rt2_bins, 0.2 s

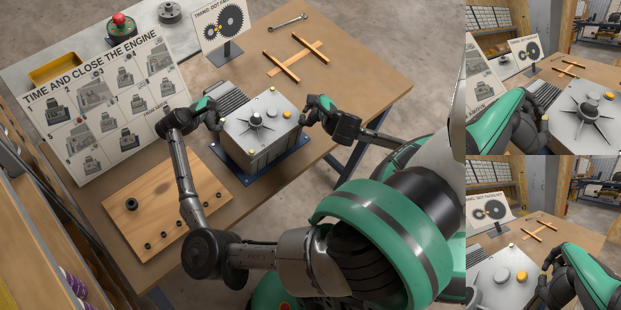R 393 -97 1010, 52 25 -82, 43 -90 0, 2, tips 18 34 106, 19 58 109, 7 45 63, -10 43 56, -22 41 51. L 518 89 1007, -32 -47 -82, -83 55 1, 2, tips 17 -34 106, 18 -58 108, 6 -44 66, -10 -42 59, -22 -41 53. Base. Camera 5 471 1926, 39 -32 -87, -63 -78 0

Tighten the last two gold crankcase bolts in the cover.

0 128 128 128 128 127 80 254 128 128 128 128 128 128 128 128 128 128 128 128 128 128 128 128 128 128 128 128 75 255 128 127 127 128 129 127 128 128 128 127 128 127 128 128 128 128 128 128
